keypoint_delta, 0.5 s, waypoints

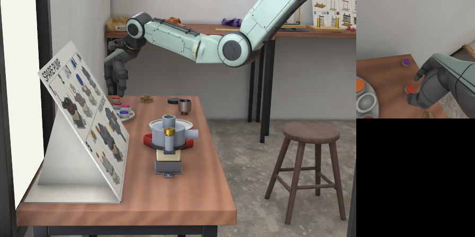R -204 424 1772, 0 100 -1, -60 1 80, 25, tips 19 25 148, 20 87 150, 8 52 89, -13 48 80. Base. Camera 466, 1 28 96, 100 -2 0

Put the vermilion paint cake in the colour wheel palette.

R499521500492500512508500490t500506500i500492500m500500500r500500500 B500500500
